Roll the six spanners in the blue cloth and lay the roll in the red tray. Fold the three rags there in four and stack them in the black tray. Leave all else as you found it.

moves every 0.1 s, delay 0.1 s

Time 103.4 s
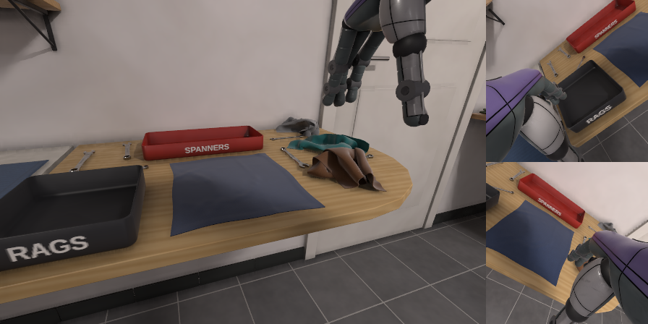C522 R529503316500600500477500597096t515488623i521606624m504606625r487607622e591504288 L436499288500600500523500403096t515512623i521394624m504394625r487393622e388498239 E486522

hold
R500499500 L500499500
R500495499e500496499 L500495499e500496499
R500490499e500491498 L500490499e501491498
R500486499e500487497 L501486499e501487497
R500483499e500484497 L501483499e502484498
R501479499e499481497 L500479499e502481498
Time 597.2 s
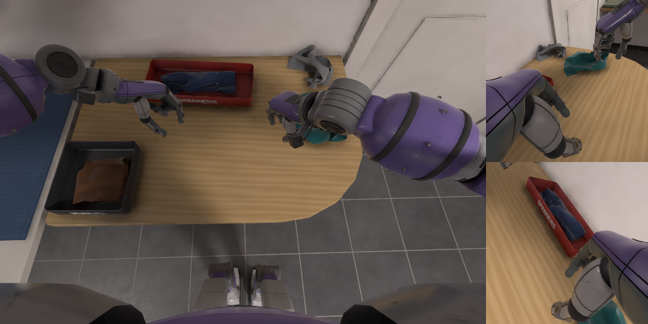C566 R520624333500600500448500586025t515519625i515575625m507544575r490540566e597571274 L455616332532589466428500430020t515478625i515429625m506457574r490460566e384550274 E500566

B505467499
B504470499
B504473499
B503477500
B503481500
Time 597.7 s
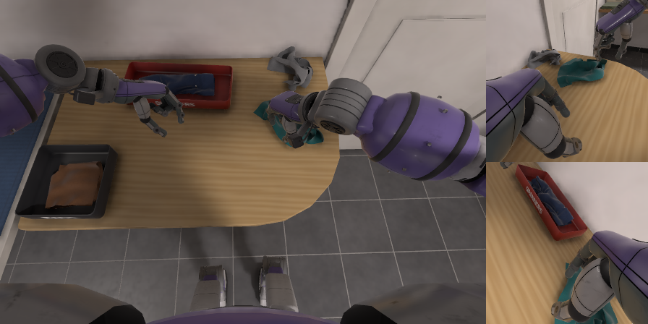C566 R520624333500600500448500585025t515519625i515575625m507544575r490540566e596570274 L455616332532589466428500430020t515478625i515429625m506457574r490460566e383550274 E500566

B502487500
B501492500
hold
hold
hold
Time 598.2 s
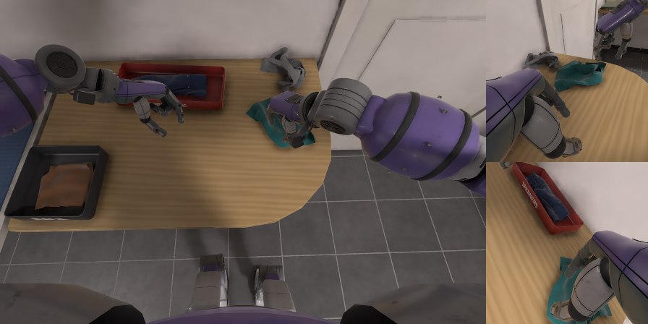C566 R520624333500600500448500585025t515519625i515575625m507544575r490540566e597571274 L455616333532589467428500430020t515478625i515429625m506457574r490460566e384550274 E500566

hold
hold
R504500505501498499500t500499500 L507500503502500502500t500502500i500498500
R508500511502495498500 L515501507504501504500t500504500i500496500
R512501518503492497500 L523502513506502505500
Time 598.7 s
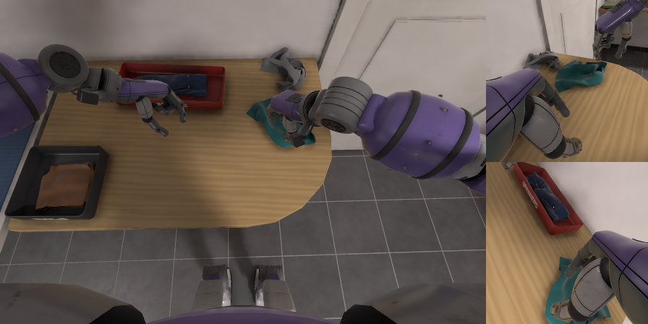C566 R521624336502600501445500584026t515518625i515575625m507544575r490540566e598569275 L458617334530590469428500431023t515480625i515427625m506457574r490460566e385551276 E500566

R515502522504490496500 L530503517508502507500t500502500
R516503523504490496500 L531505517509502508500
R516503524504490496500 L532506518510502508500
R515503524504489495500 L531507518509502508500
R514504523504489495500 L530508518509502508500
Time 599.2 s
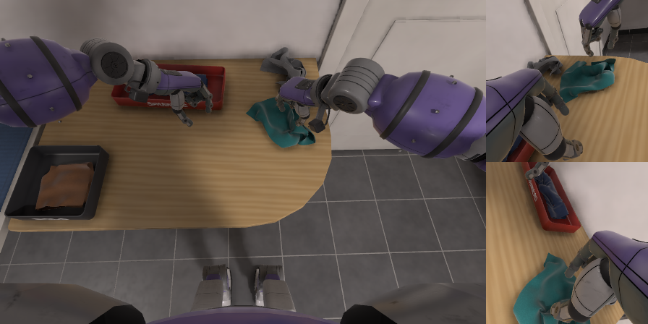C566 R530625348509599509430500572026t515518625i515575625m507544575r490540566e598564279 L474620343516597482425500434026t515482625i515425625m506457574r490460566e395554288 E500566

R513504522505489496500 L529508519510502508500
R513505522505489496500 L529509518510503508500e527506521
R512506521504490496500 L528510519509503508500e528505520
R512507521504490497500 L528511520509502508500
R511508521505489497500 L528512521509502507500
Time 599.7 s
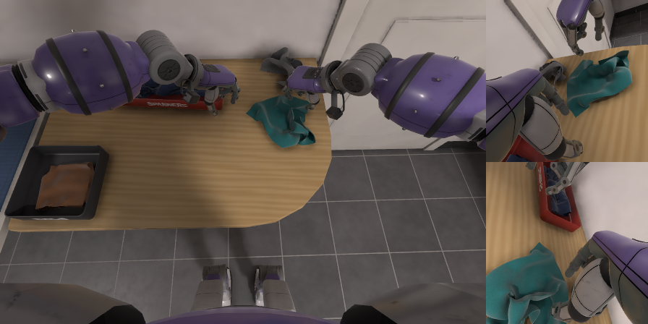C566 R536628360513597519418500557026t515518625i515575625m507544575r490540566e597561284 L488625354501600498422499437026t515482625i515425625m506457574r490460566e410558298 E500566

R512509521506489497500 L528512521510503507500
R511511521505490497500 L528515521510503507500
R510512520505490497500 L525517521509503507500
R509513520506490497500 L524518520509503506500
R508516518505490497500 L522519518509503506500
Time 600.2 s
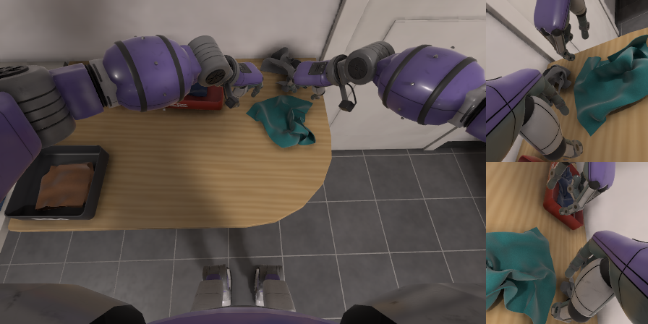C566 R542635372513594531408500539026t515518625i515575625m507544575r490540566e592561289 L503634367489598516419500442026t515482625i515425625m506457574r490460566e429562304 E500566

R506520517504492498500 L520523516508502505500
R504522516503494499500 L517526514506501504500
R503528513502497499500 L512530511
R502531510 L509532508
R501529504 L505529504
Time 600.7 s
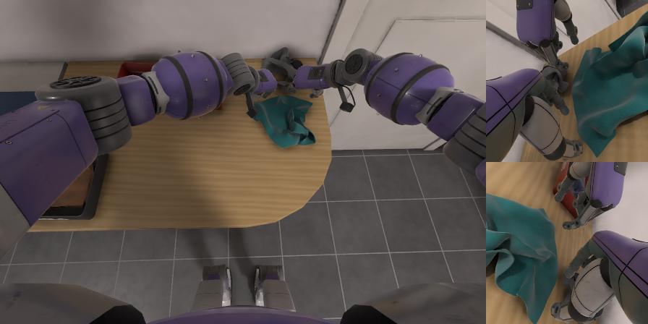C566 R544649379512593535405500532026t515518625i515575625m507544575r490540566e579569293 L510648373484596522418500443026t515482625i515425625m506457574r490460566e448568304 E500566

R500520502 L501521502
R500511500 L499512500
hold
hold
hold
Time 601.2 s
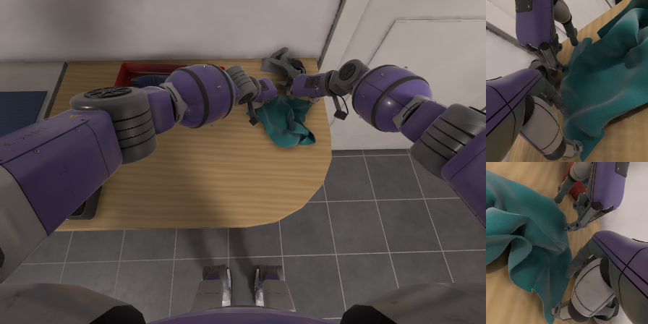C566 R544652379512593536405500532026t515518625i515575625m507544575r490540566e574571294 L510652373484596522418500443026t515482625i515425625m506457574r490460566e453570302 E500566

R500501500
R500502500 L500502500
R500503500 L500503500
R500504500 L500504500
R500504500 L500504500
R500505500 L500504500
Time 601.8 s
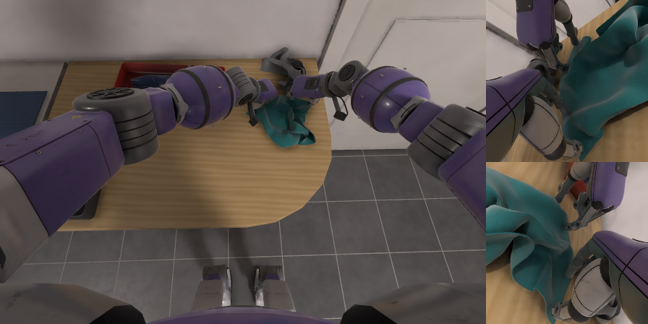C566 R544654379512593536405500532026t515518625i515575625m507544575r490540566e572572294 L510654373484596522418500443026t515482625i515425625m506457574r490460566e454570302 E500566

R500504500 L500504500
R500504500
Rt501501500
Ri500501501
hold
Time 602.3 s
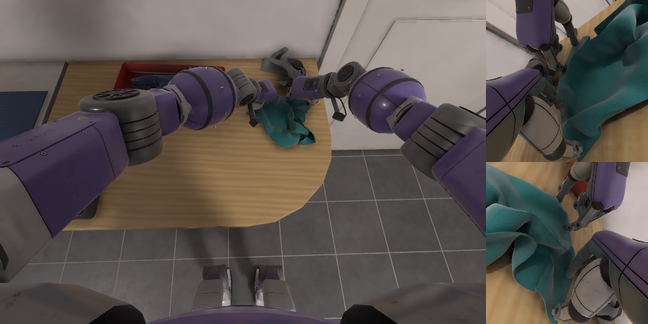C566 R544654380513593536405500532027t514517624i515574625m507544575r490540566e571572295 L510654374484596523418500443026t514482624i515425625m506457574r490460566e456570302 E500566

Rt501504500i500499501 Lt501496500i500502500
Rt501509500i500493500 Lt501491500i500508500
R500503501t501513500i501488500 L500503501t501487500i500511500
R499503501t501512500i501486500 L501503502t501487500i501512500
Rt501504500i501496499 Lt502496500i501505500
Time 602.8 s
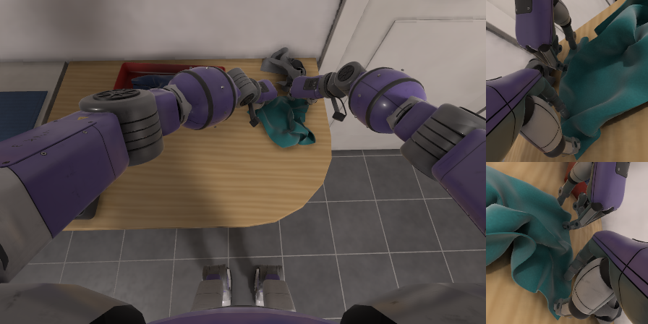C566 R543654380512593536405500532010t515529625i515566627m507544575r490540566e571572295 L511654374485596523418500443012t514472625i515434626m506457574r490460566e456570302 E500566

R500504500t502514496i503482495m500500498r500500499 L500504501t503485496i503515496m500500499r500500499
Rt503526490i505470488m500500497r500500497 L500504500t504473490i505527490m500500497r500500497
R499503500t505533485i507466484m500500497 L500503500t505467485i506533484
R500503500t503525488i504474486m500500497r500500497 L499502501t503476488i503525487m500500497r500500497
Rm500500497r500500497 L499503501i503524487m500500497r500500497
